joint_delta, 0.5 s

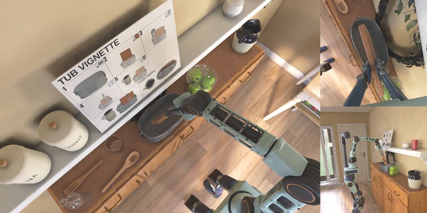R joints 52 15 55 94 -18 58 104, 563 -68 291, 33 -6 -94, 93 -13 34, 14. Torso joints 399. Base. Camera 383 212 1154, 26 -25 -93, -70 -72 0

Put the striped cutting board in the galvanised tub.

R427602459499396452573486
